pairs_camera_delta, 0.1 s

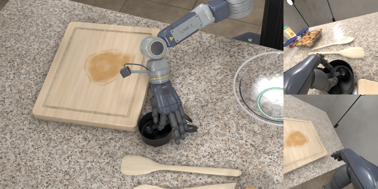R -70 -458 1620, 11 59 80, -93 35 -13, 96, tips 15 -12 123, 21 106 124, 4 106 125, -13 107 122, -28 104 102. L 55 87 1458, -7 70 71, -44 -66 61, 54, tips 20 -32 125, 21 -61 127, 4 -139 114, -16 -134 108, -34 -118 92. Camera 1264, -11 -60 -80

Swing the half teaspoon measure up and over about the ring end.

R: position x=+0 y=+0 z=+0 rotation rx=-0.1 ry=+0.0 rz=+0.0 | L: position x=-1 y=-1 z=-2 grip=-4 thumb thumb_x=+0 thumb_y=-3 thumb_z=+0 index index_x=+0 index_y=+4 index_z=-1 middle middle_x=+0 middle_y=+1 middle_z=+0 ring ring_x=+0 ring_y=+0 ring_z=+1 little little_x=+0 little_y=+0 little_z=+0
